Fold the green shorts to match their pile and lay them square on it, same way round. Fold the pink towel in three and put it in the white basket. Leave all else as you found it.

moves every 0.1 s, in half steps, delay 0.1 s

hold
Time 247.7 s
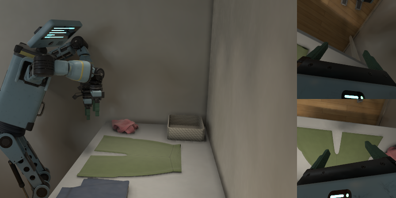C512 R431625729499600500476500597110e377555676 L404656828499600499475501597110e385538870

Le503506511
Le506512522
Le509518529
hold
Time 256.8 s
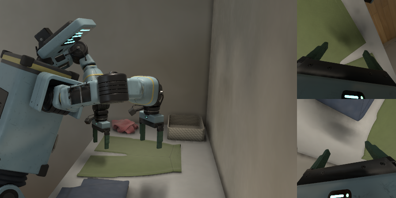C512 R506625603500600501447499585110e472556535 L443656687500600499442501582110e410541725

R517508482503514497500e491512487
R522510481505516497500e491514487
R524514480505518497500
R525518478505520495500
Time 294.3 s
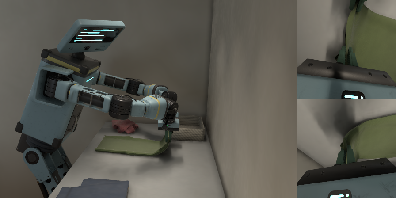C512 R529655713503595531400501508006e470594643 L531655741500596472400502507008e481600815

R467470501500500494500e492478469 L466468503500500494500
R464468503500500494500 L465468505500500492500
R464466505500498494500 L464468505500500494500
R464470503499500496500 L464472503499500496500
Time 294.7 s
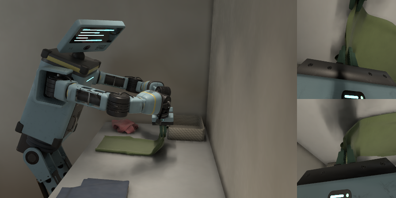C512 R522648714509595531400507508006e468590637 L524648742505596472400507507008e480597822

R477482500499500498500 L477482502
R492494500
hold
R502500499500500500500
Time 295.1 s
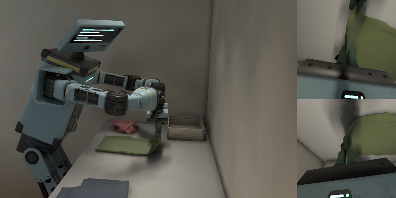C512 R518645714510595530401508507006e467588635 L520645742506596472401508507008e480597824

hold
hold
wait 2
B499500500
B494500500
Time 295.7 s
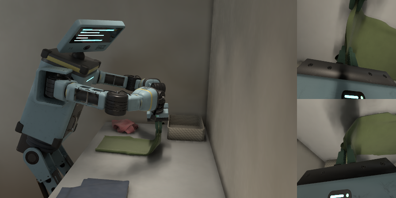C512 R518645714510595531401508507006e467589635 L520645742506596472401508507008e480597824

R498500499 B483500500
L496498501501500498500 B469501500
B456501500
B447501500
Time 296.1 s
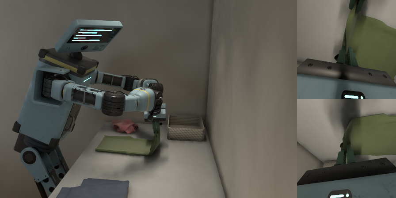C512 R510645715510595531401508507006e455589636 L512645743506596472401508507008e468597826

B440501501
B437502501
B437502500
R500500500 B439501500
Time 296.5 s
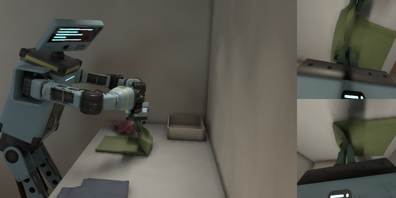C512 R480645718510595530401508507006e429589638 L482645746506596472401509507008e441597828

B445501500
B454501500
B465501500
B478501500
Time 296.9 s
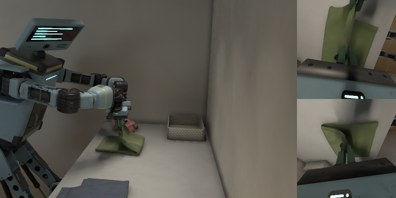C512 R460644719511595530401509507006e409589640 L462645748507596472401509507008e421597830

hold
hold
hold
hold
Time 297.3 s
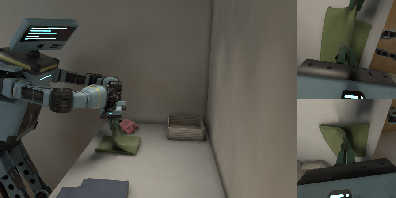C512 R458645720510595530401508507006e407589641 L460645748506596472401509507008e419597831

hold
hold
hold
hold
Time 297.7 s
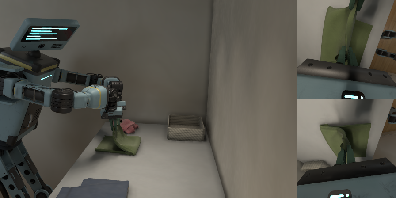C512 R457645720510595530401508507006e407589641 L459645748507596472401509507008e419597831

hold
hold
R479508501499500496500 L479508501499500496500
R460518504498500491500 L460516504500500492500
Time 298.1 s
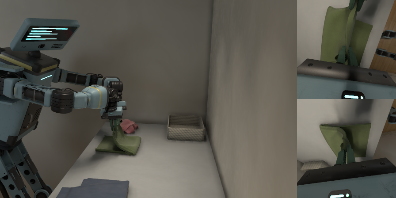C512 R457645720511595530401509507006e406589640 L459645748507596472401509507008e418597832

R451522504499500489500 L451522505499500489500
R455518505499500487500 L453518504499500489500
R458520503499500487500 L456522503501500490500
R458522503499500489500 L460520504501500488500
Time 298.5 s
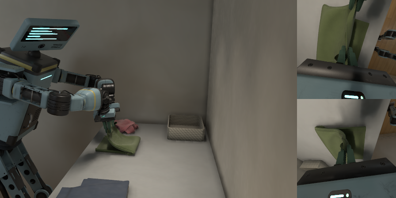C512 R447649721519594530402517507006e403591635 L449649749515595471402517507008e415600837

R460522504499500489500 L460520504499502489500
R462520502499500489500 L462520504499500489500
R467522501499500489500 L466520503499500489500
R468522502499500489500e493510494 L466522503501500490500
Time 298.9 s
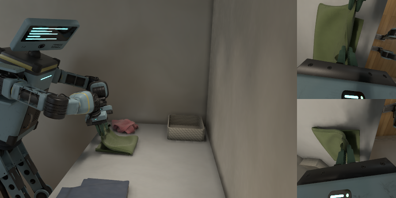C512 R439654721526592529403525507006e400595632 L441654749523593470404526507008e412604841

R470520502499500489500 L470522504501500490500
R472522503498500491500 L472522503500500492500
R473524501498500491500 L472522503500500492500
R473522501500500492500 L474520503500500492500
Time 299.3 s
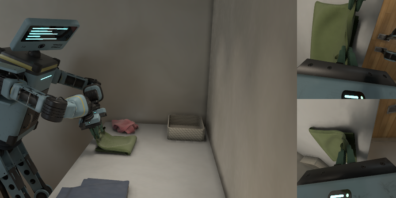C512 R433658722533590529406532506006e399598631 L435658750529591470406532507008e410607843

R473522501500502492500 L474522503500500492500
R477522502498502491500 L477522502500500492500
R477522502498500491500 L477522502500500492500
R479522501498500491500 L479522503498500491500
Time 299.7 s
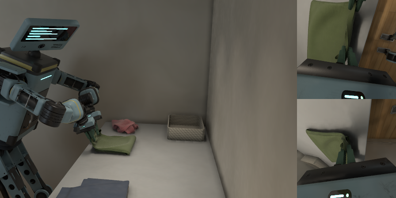C512 R427663723539588528408538507006e397603631 L429663750535589470408538507008e407612844

R479524501498500491500 L479522503498500491500
R481522501500500492500 L481522503500500492500
R484522500500500492500 L483524502500500492500
R487522501498500491500 L485522500500500492500
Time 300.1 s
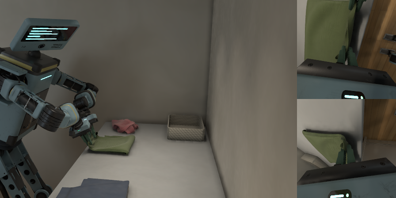C512 R423668723544585528410544507006e395608631 L425668751541586470411544507008e404616844

R492514500 L491514502
hold
hold
hold
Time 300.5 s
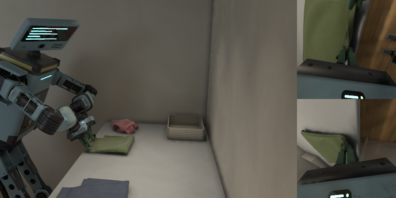C512 R421670723546584528412547506006e395610632 L423670751543585470412547507008e403618844

R500500500
R500500500500500500505 L499500502500500500507
R498500499 L498500501
R496500499 L496500499500500500510
R496500501 L494500498500500500503
